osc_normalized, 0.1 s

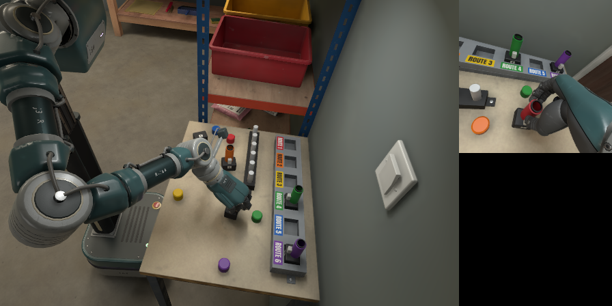R 500 -236 80, 10 18 -98, 87 -49 0, 24, tips 16 26 124, 24 65 125, 6 64 125, -10 40 66, -21 39 60. Base. Camera 442 -678 786, 4 66 -75, 100 2 7

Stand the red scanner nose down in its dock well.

[0.000, 0.000, 0.000, 0.000, 0.000, 0.000, 0.53, 0.000, 0.000, 0.000, 0.000, -0.007, 0.000, 0.006, 0.024, 0.001, 0.000, 0.000, 0.000, 0.000, 0.000, 0.000, 0.000, 0.000, 0.000]
